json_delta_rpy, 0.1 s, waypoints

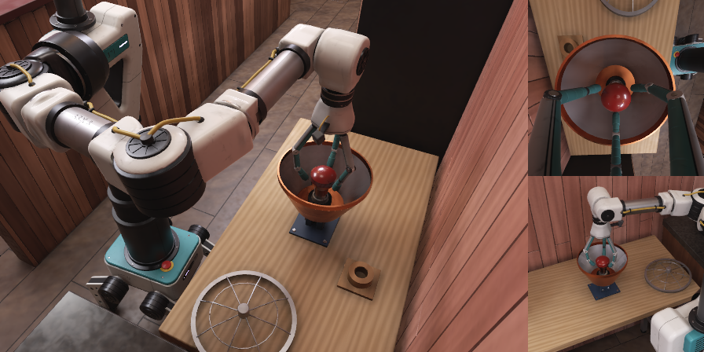R 575 2 173, 0 1 -100, -80 59 1, 65, tips 0 -40 200, 34 19 200, -33 19 199. Camera 665 -624 793, -25 66 -71, 94 35 0

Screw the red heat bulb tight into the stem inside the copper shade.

{"arm": {"position": {"x": 0.7, "y": -0.2, "z": 0.3}, "rotation": {"roll": -0.4, "pitch": -0.2, "yaw": 52.4}, "thumb": {"thumb_x": 0.0, "thumb_y": 0.1, "thumb_z": 0.0}, "index": {"index_x": -0.1, "index_y": -0.1, "index_z": 0.1}, "middle": {"middle_x": -0.3, "middle_y": 0.1, "middle_z": 0.0}}}
